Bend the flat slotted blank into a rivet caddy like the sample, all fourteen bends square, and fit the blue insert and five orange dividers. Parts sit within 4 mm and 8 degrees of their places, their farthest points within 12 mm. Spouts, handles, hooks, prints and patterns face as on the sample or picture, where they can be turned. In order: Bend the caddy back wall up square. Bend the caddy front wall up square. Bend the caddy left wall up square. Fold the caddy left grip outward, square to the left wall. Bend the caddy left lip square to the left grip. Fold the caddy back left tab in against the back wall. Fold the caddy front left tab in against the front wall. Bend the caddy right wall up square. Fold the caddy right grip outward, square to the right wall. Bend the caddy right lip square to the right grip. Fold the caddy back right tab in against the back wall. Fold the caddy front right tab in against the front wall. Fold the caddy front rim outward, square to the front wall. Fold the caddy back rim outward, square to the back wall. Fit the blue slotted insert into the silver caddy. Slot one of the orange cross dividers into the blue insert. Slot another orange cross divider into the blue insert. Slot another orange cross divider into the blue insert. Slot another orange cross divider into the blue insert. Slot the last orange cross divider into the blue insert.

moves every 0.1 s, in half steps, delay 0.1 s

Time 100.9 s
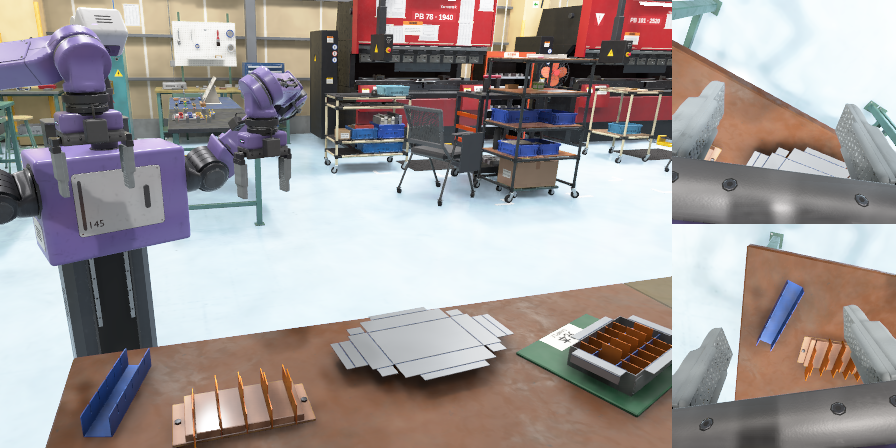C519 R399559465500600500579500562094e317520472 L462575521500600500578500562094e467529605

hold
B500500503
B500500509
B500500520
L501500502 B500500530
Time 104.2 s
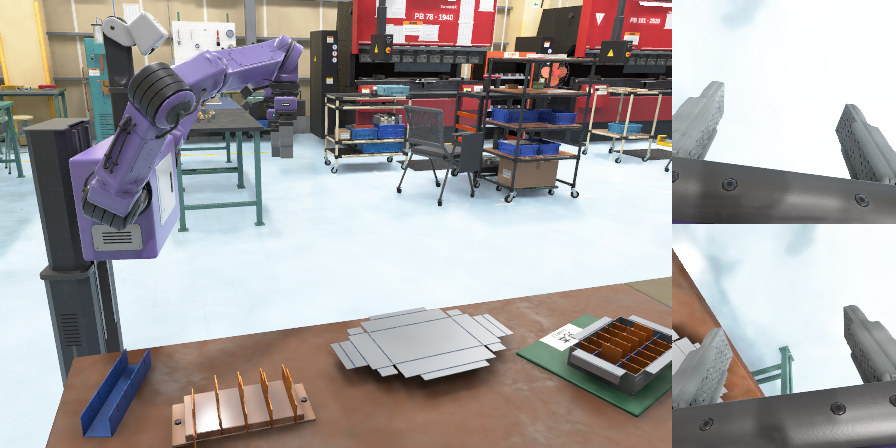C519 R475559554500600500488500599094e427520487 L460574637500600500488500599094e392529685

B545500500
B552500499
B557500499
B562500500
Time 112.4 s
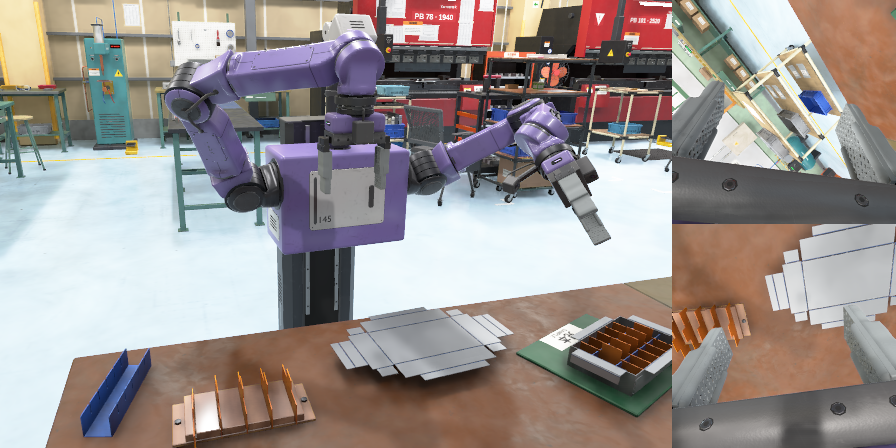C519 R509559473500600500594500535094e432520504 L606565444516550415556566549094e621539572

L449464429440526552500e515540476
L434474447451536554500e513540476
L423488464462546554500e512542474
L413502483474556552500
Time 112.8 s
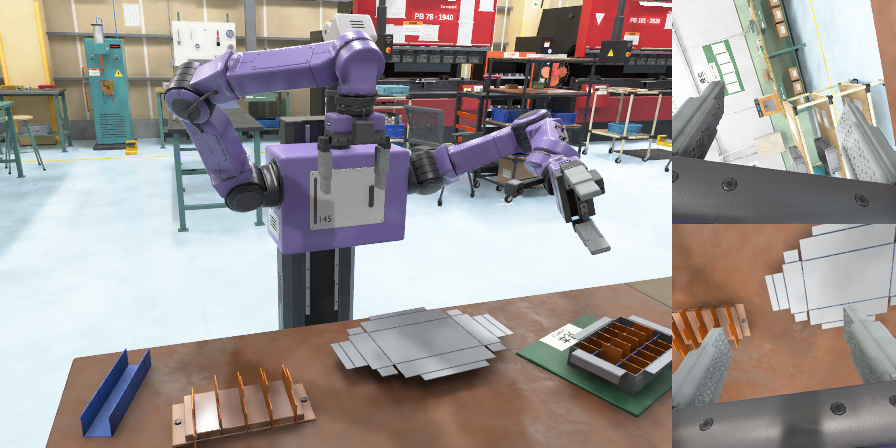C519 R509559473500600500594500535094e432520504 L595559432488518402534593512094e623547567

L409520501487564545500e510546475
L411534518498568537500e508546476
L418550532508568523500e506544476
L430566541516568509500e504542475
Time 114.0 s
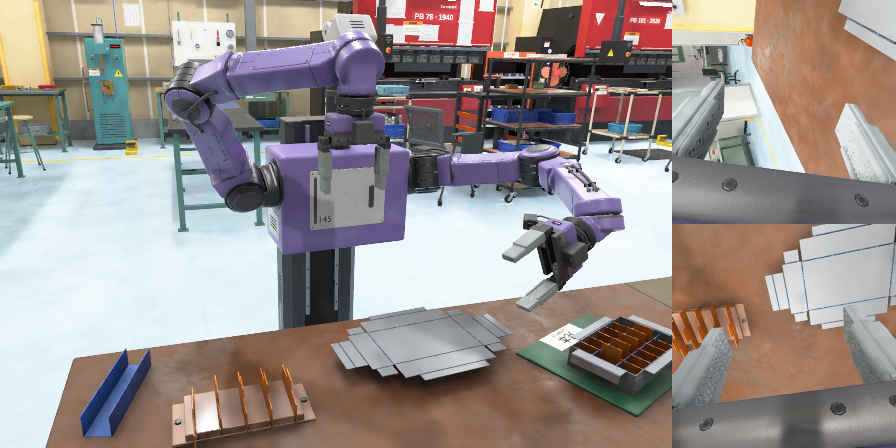C519 R509559473500600500594500535094e432520504 L577593447422543455541590514094e624564556

L555580533526516465500e495520485
L553570528523510468500e496518489
L545556524520506474500e497512491
L537542519516504479500e497510491
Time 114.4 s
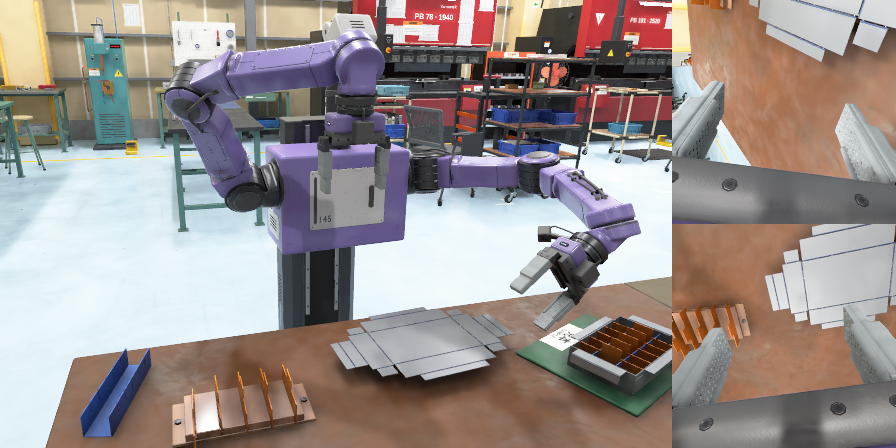C519 R509559473500600500594500535094e432520504 L587608453430565470561576523094e623568553

L524528515510504486500
L515516507505502492500
hold
hold
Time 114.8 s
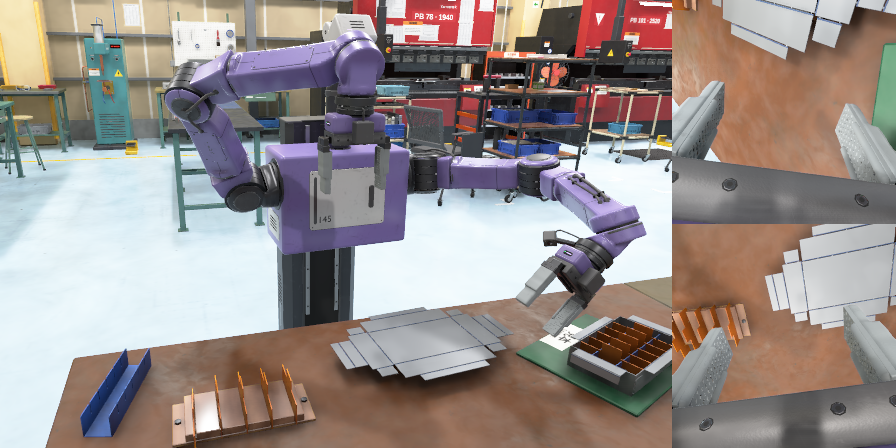C519 R509559473500600500594500535094e432520504 L591612455434571475566571525094e623569552

hold
R515518499498486494474 L488516496500500500460
R529538498497472491500 L478534491500500500460
R540554498493460488500 L464556488500500500460
R544560497493456486500 L458568483500500500460
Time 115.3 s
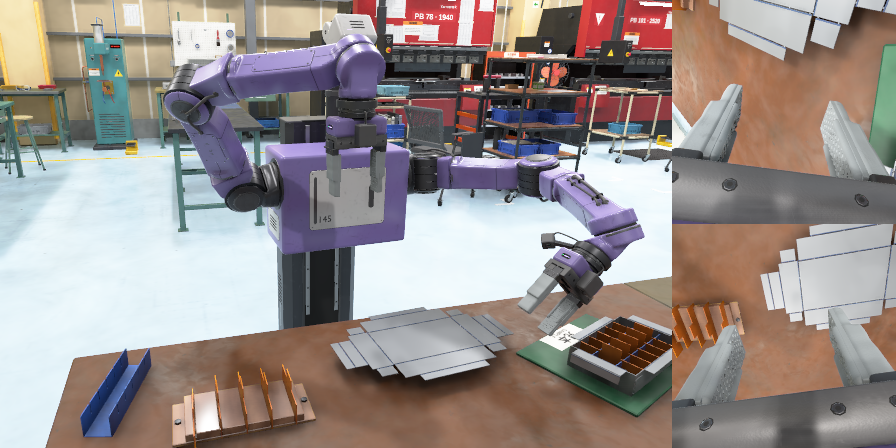C519 R511562473503600499590498544068e432523501 L589615454434571475566571525054e622570551

R544560497492456484500e493542458 L458566485501500502460
R544558499494456483500e494546455 L464554488501500502479
R542558499494456483500 L478534491500500500500
R542558499494456483500
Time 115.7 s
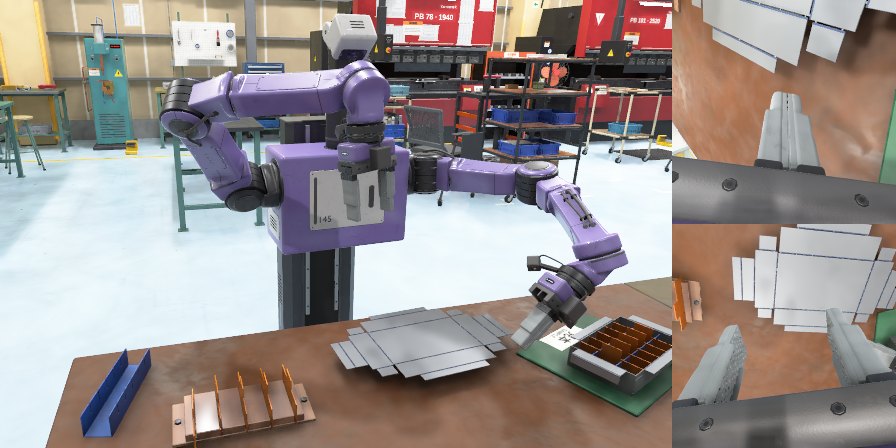C519 R518571472511599497577493563068e431528496 L583625452434570475566571525000e621573548

R542558499492456484500
R544558499493458486500
R544558499493458486500
R544558499495458485500e509552465
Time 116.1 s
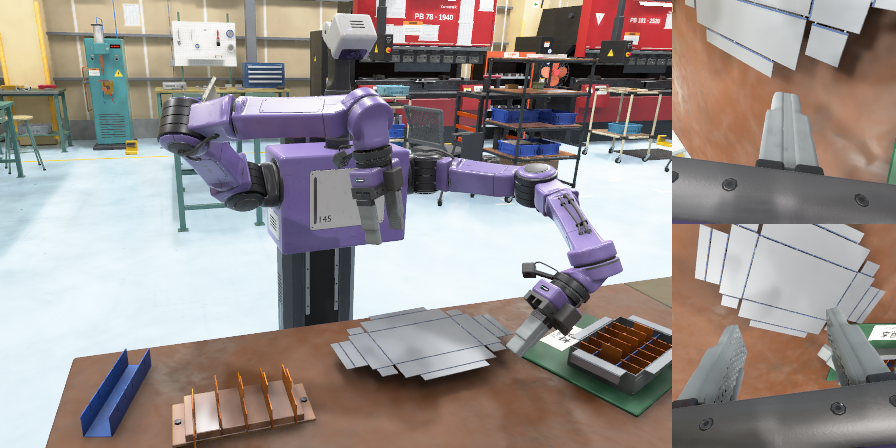C519 R526582472522598497555490583068e432537488 L581627451434571475566571525000e620574547

R542558499494456483500e507556466
R543558501494456483500e507558468
R543556501492456484500e511554471
R543556501492456484500e513556472
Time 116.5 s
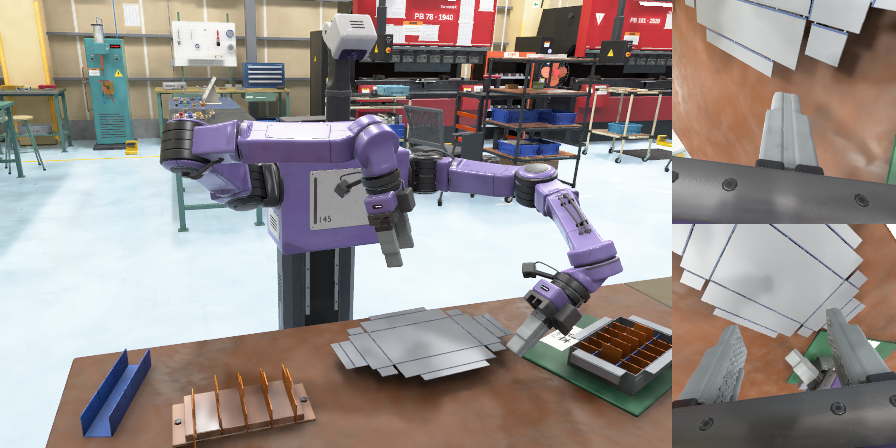C519 R534592472531595501531489594068e434546483 L581627451434571475566571525000e620574547

R543558501492458484500
R543558501495458485500
R543558501495458485500
R541556502495456485500
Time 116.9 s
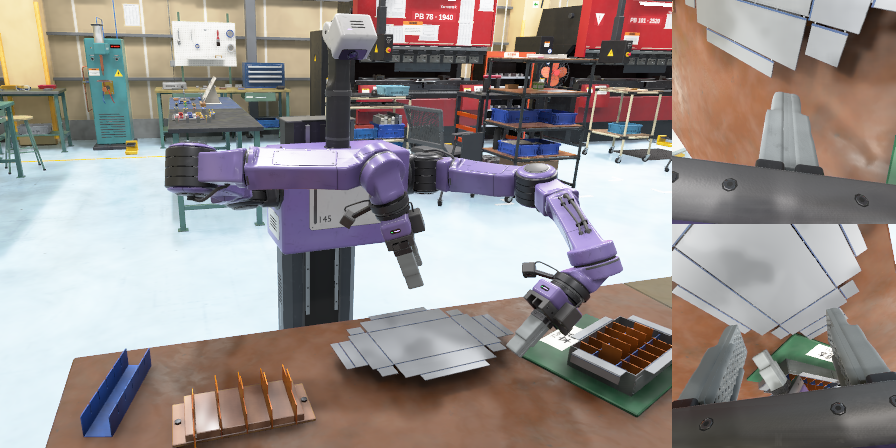C519 R541602472538592506506491599068e437555478 L581627451434571475566571525000e620574547

R541558502492456484500
R541558502492456484500
R541556502492458484500e527564486
R537554503495460485500
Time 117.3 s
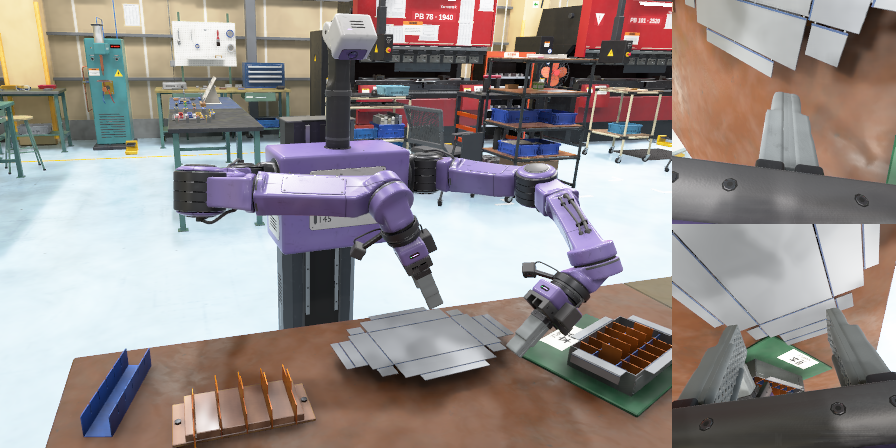C519 R547611472543589512482495598068e440562476 L581627451434571475566571525000e620574547

R526538501496472489500
hold
R504504501
hold
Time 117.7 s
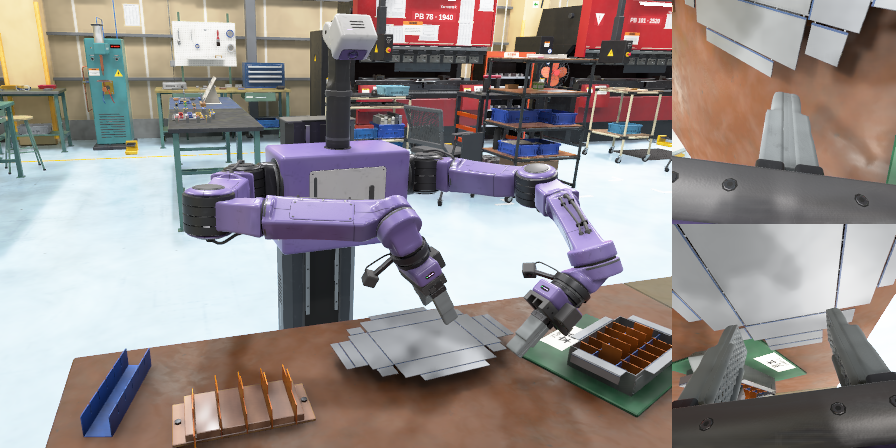C519 R552618472547587518464500593068e443571475 L581627451434571475566571525000e620574547

hold
hold
R510524505 L493508498
R518550508 L483516495
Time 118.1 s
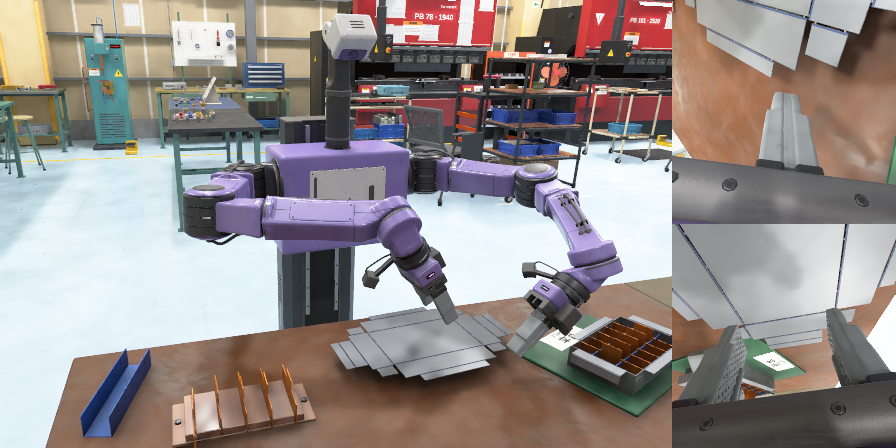C519 R552618473547586518464500593068e443571475 L581627451434571475566571525000e620574547

R521568510 L476526492
R515568505e518534498 L471530489
R508554504e510530498 L468534488e490520484
R503540501 L466534489
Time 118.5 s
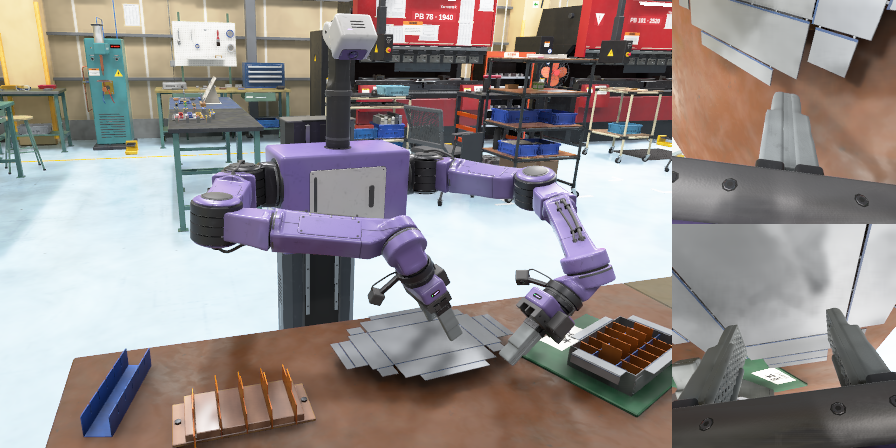C519 R556630474547587518464500593068e447576474 L577632449434571475566571525000e618576545

R501530502 L471530489
R500532500 L478524491
R500534500 L488516491
hold
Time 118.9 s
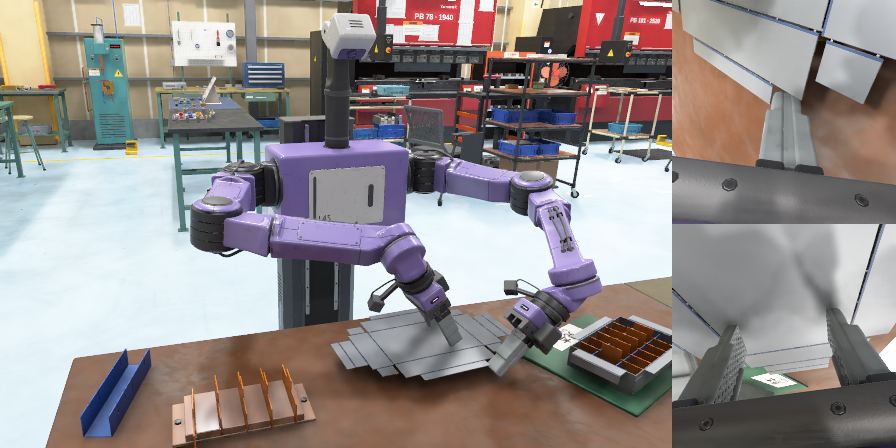C519 R556630474548586518464500593068e447577474 L572635448434571475566571525000e617578543

hold
hold
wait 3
L504504494
hold
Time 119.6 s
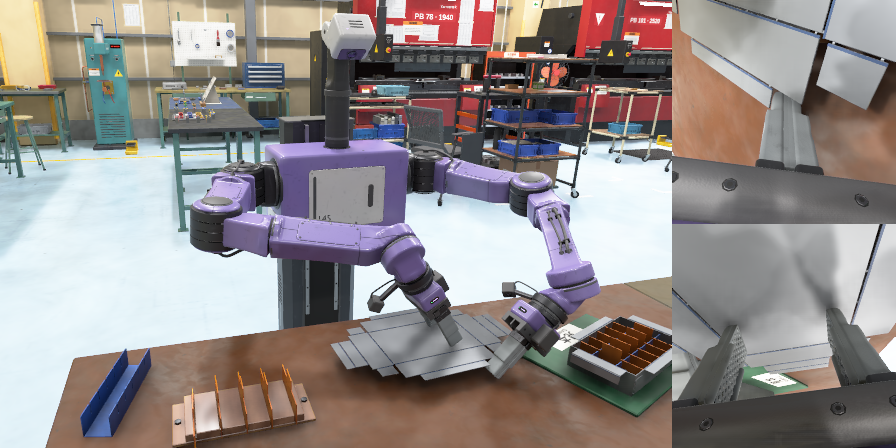C519 R556630474548586518464500593068e447577474 L572636448434571475566571525000e616579543

L504506494
L502504495
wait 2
L498496494
L494488494
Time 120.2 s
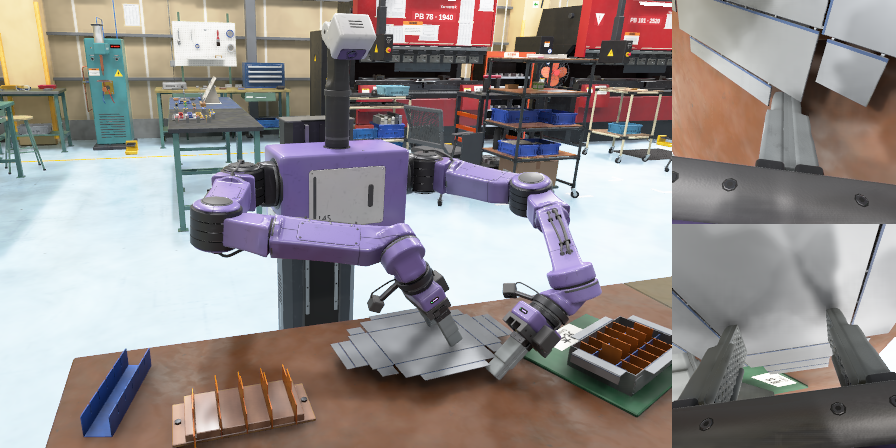C519 R556630474548586518464500593068e447577474 L572636448434571475566571525000e616579542

L493476498
L493464505
L490450514
L485444524
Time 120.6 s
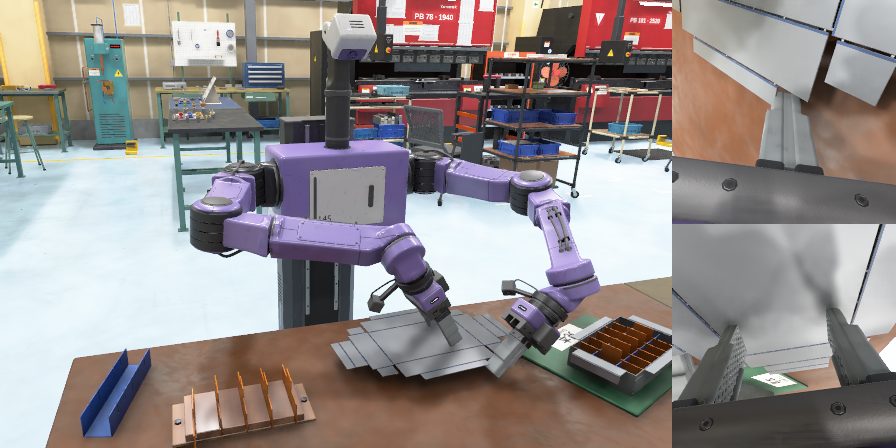C519 R556630474548586518464500593068e446577474 L572633448435571475567570526000e617576544

L481450535
L477460542
L475472548
L475482548e524492536
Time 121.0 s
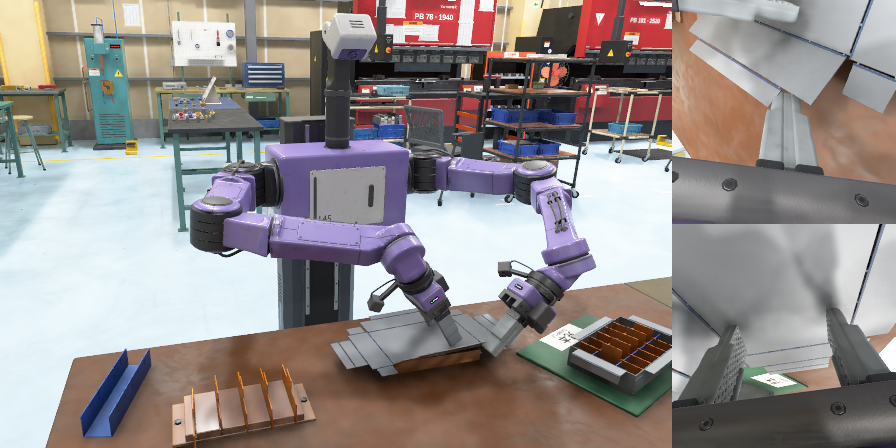C519 R556630474548586518464500593068e446577474 L570625453435571473567570526000e621571549

L478492544
L481500537
L485506524
hold
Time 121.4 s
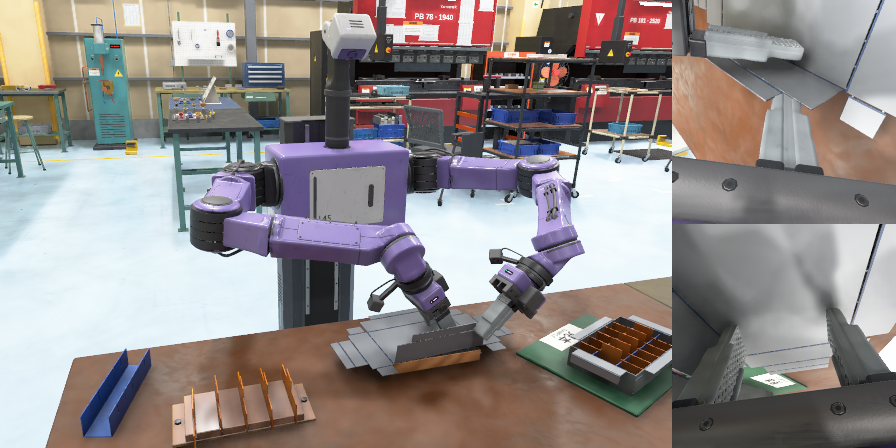C519 R556630474548586518464500593068e446577474 L568623459435571473566571525000e624570553

L492508507
hold
hold
L498508494
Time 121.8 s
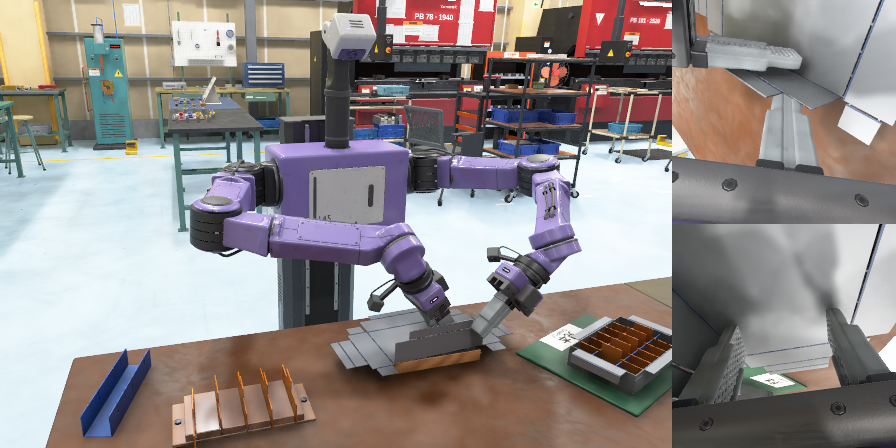C519 R556630474548586518464500593068e446577474 L567623460435571473566571525000e624570554

L504506488503502501500
L524502491
L549494501
L566488518
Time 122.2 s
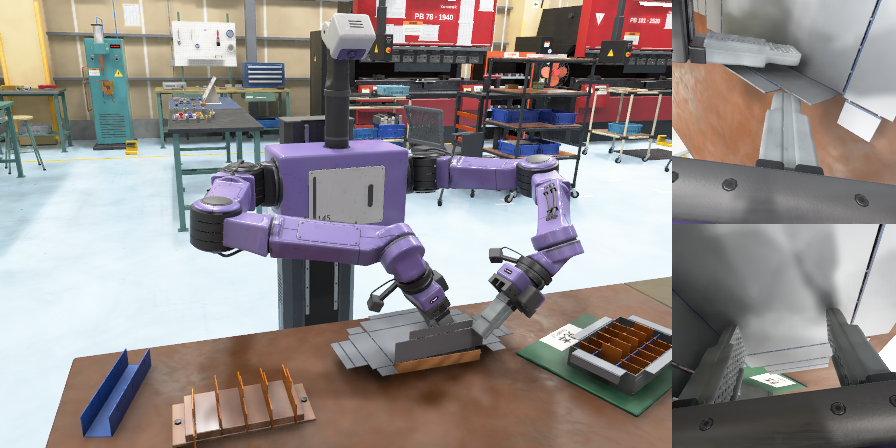C519 R556630474548586518464500593068e447577475 L570622460434571474566571525000e624570554

R501534497 L568486535
L544494550
L514502561
L484512578e528508571
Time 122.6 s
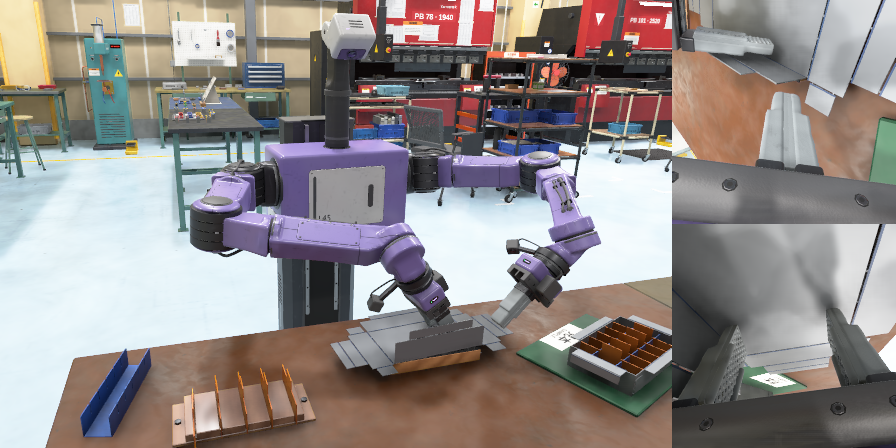C519 R556630474548586518464500593068e446577474 L578620466434571474566571525000e627569560

L466514593
L455516604
L452516609
L449518610
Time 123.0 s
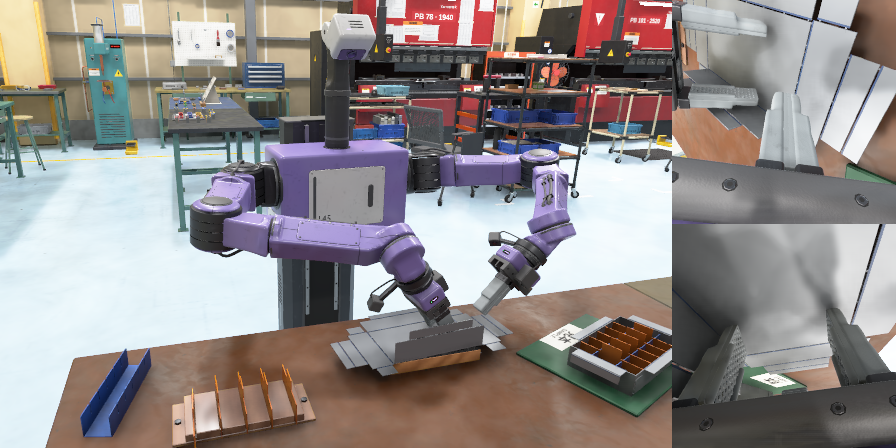C519 R556630474548586518464500593068e447577474 L571622485434571474566571525000e633570577

L450520610
L450522601
L450526586
L443540555
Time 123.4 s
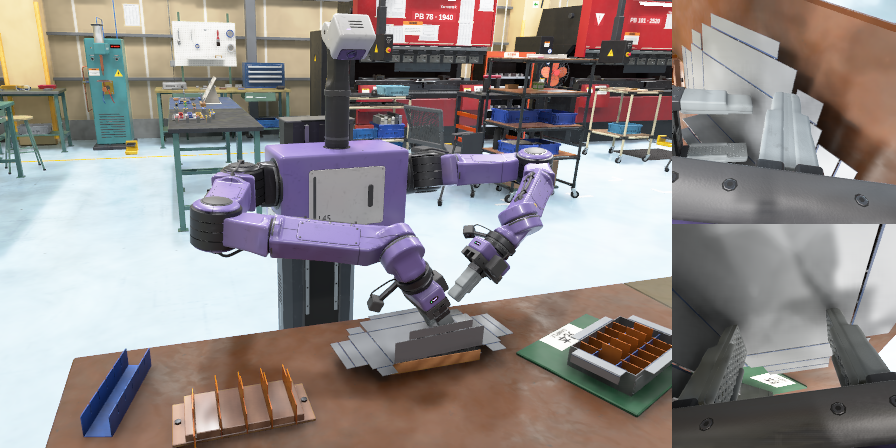C519 R556630474548586518464500593068e447577474 L562625503434571474566571525000e634573591

L439554526
L441560500e501510457
L449554489
L468538488
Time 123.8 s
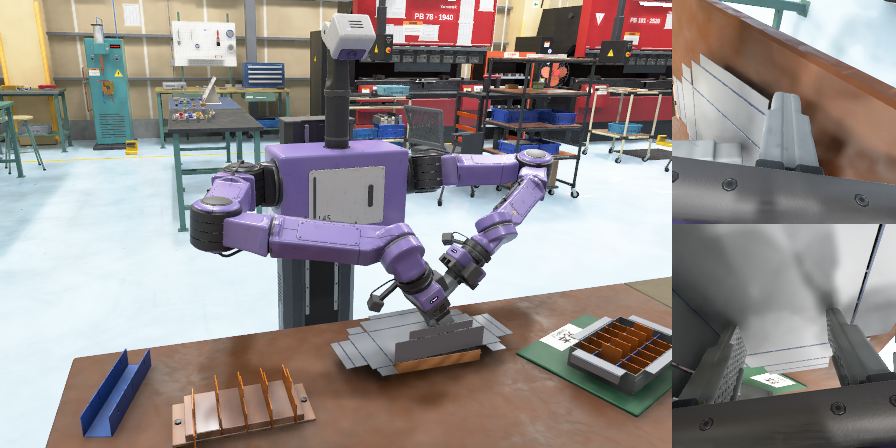C519 R556630474548586518464500593068e447577474 L552634506434571475566571525000e634574587

L486520490
hold
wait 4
L504504494
hold
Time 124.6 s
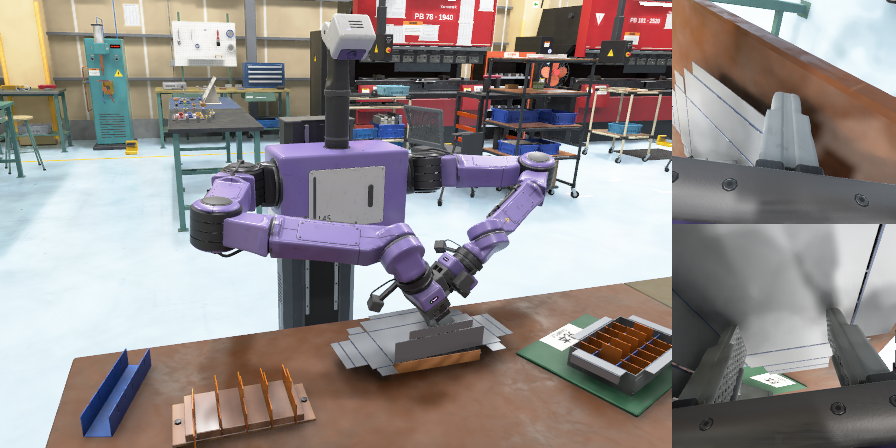C519 R556630474548586518464500593068e447577474 L550636505434571475566571525000e634574584

hold
hold
L498496494
L495488491
L496476489
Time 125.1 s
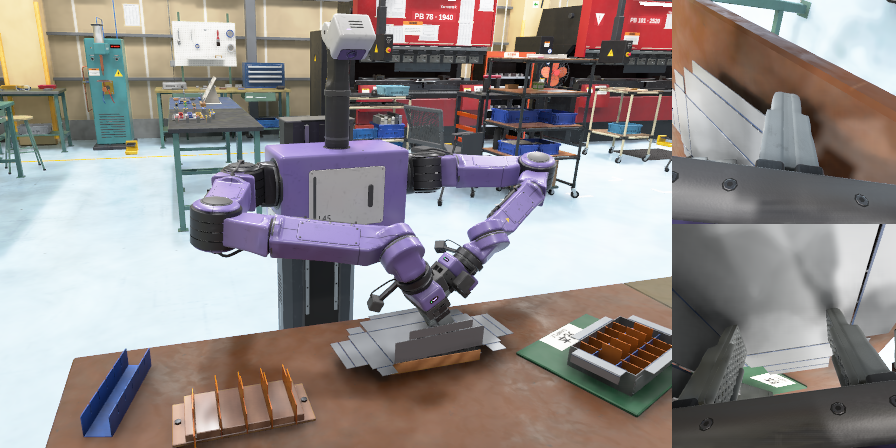C519 R556630474548586518464500593068e447577474 L550636505434571475566571525000e634574584

L501464485501498502500
L506452475
L510448464
L515452454
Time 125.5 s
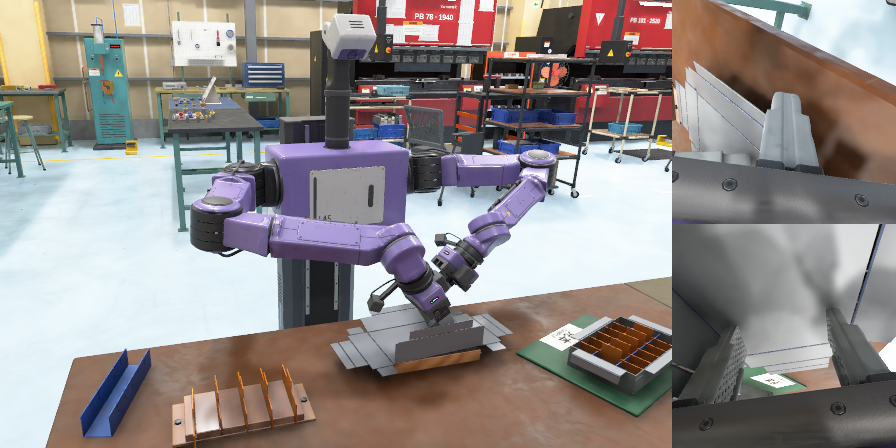C519 R556630474548586518464500593068e447577474 L550630503434571476566570526000e634572583

L517458447
L519470442
L520480439
L519490442498498501500
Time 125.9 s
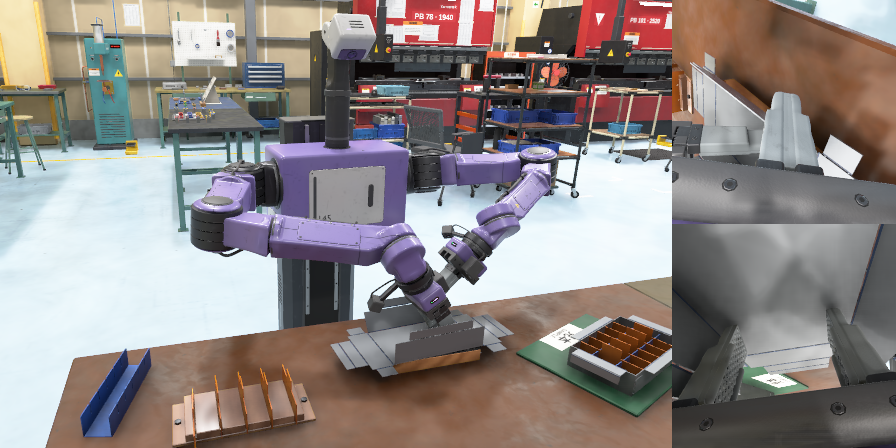C519 R556630474548586518464500593068e447577474 L552624497434571476566571526000e633570579

L519500448
L513504461
hold
hold
